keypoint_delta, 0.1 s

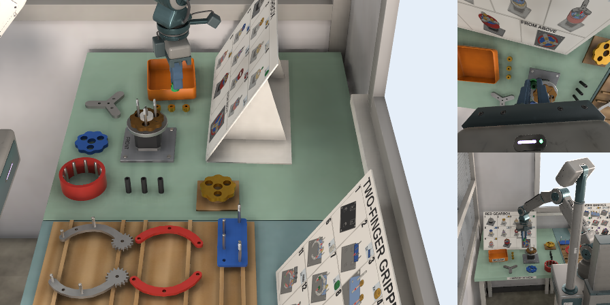R -118 962 1400, 0 100 0, 28 0 -96, 12. Base. Camera 1104, 0 64 77, 100 0 0

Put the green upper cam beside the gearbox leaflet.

R522544515508499498498499505 B500500500
